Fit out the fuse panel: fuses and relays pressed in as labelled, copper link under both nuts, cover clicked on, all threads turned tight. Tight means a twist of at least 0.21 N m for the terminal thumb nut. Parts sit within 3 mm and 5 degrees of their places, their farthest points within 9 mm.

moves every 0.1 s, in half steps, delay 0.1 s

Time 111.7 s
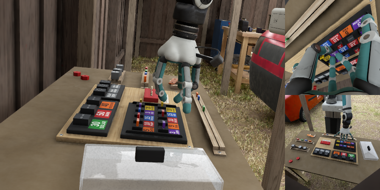C516 R521555453488599500401488504020t500482646i604466636m510514646r490514646l391465633e575405476

R552498593500500494500i508497493
R552500593500500494500
R552500593501500493500
R551498594501500493500i502500499
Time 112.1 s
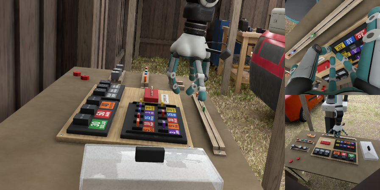C516 R532555473493600500400493504020t500482647i612463630m511515646r489515646l388463629e577400486

R551498594500500494500i501500499
R553500594500500494500
R552502593501500493500
R548510589501500493500
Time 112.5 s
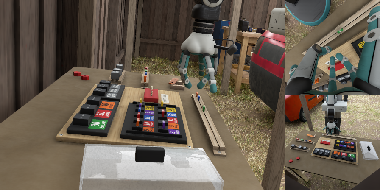C516 R543555492497600500400497504020t500482647i612464629m511515646r489515646l388463629e579397497

R536530566
R523550542500500497500
R512550520
R504538507
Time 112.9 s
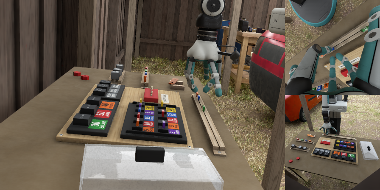C516 R548564502500600499400500504020t500482647i612464629m511515646r489515646l388463629e572402503

R501520501
R503508500
hold
hold
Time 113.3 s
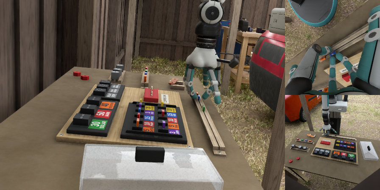C516 R548567502500600500400500504020t500482647i612464629m511515646r489515646l388463629e569404503

hold
R501500501500502500500t500503500m498498500r501498500
R501500501500504500500t500505500m497497500r502497500
Rt500505500m497496500
R501498501500500500500t500505500m497496500r502497500
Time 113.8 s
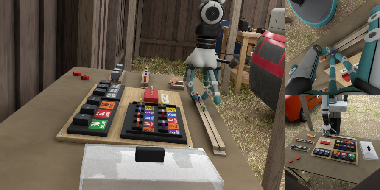C516 R548567502500600500400500506015t500485647i612464629m509513646r490513646l388463629e569405503

Rt500505500m498496500r502497500
Rt500505500m497496500r502497500
Rt500505500m497496500r503496500
Rt500501500m498497500r503496500
